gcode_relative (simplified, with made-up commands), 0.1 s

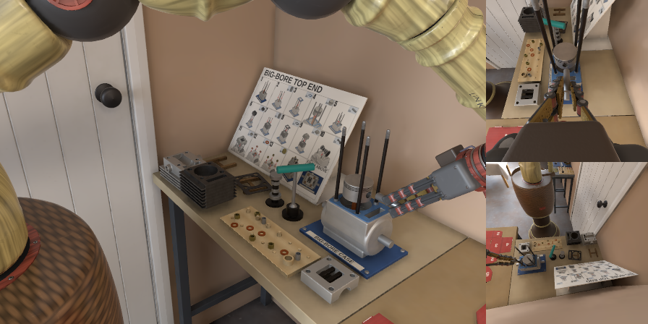R 659 -343 149, 21 67 -72, 96 -29 1, 14. Base. Camera -58 -507 562, 71 54 -44, 61 -79 0

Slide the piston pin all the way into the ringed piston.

G91 G1 X-0.4 Y0.4 Z-0.4 A0.6 B0.0 C0.0 S8.1
